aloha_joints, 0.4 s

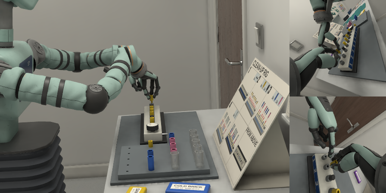R joints 78 16 -51 84 71 -87 59, 540 115 105, 5 4 -100, 76 64 7, 6, tips 13 28 104, 21 45 106, 5 47 105. L joints 41 66 -28 116 93 -59 14, 498 183 95, 17 -20 -97, -62 74 -26, 0, tips 28 -65 80, 24 -93 102, 5 -34 53. Torso joints 238. Base. Camera 549 -1659 576, -2 97 -26, 100 0 -7
[0.721, 1.159, -0.491, 2.033, 1.632, -1.022, 0.245, 0.00, 0.028, -0.065, 0.080, 0.024, -0.093, 0.102, 0.005, -0.034, 0.053, 1.369, 0.288, -0.887, 1.467, 1.238, -1.526, 1.035, 0.07, 0.013, 0.028, 0.104, 0.021, 0.045, 0.106, 0.005, 0.047, 0.105, 0.238, 0.000, 0.000, 0.000]

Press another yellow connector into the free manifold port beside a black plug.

[0.721, 1.159, -0.491, 2.033, 1.632, -1.022, 0.244, 0.00, 0.028, -0.066, 0.079, 0.024, -0.092, 0.101, 0.005, -0.034, 0.053, 1.367, 0.289, -0.886, 1.469, 1.237, -1.525, 1.035, 0.00, 0.016, 0.036, 0.102, 0.019, 0.038, 0.104, 0.005, 0.044, 0.104, 0.238, 0.000, 0.000, 0.000]
